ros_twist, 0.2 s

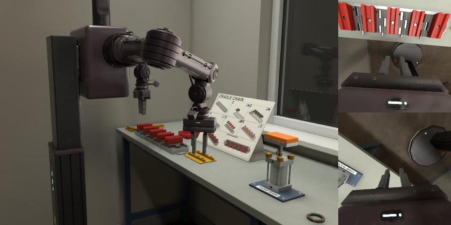R 284 -371 139, 0 0 -100, -70 72 0, 26. L 327 234 183, 0 1 -100, 1 -100 -1, 26. Base. Camera -330 -1289 471, 47 87 -17, 88 -47 0

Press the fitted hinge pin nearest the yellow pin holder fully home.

finished: true
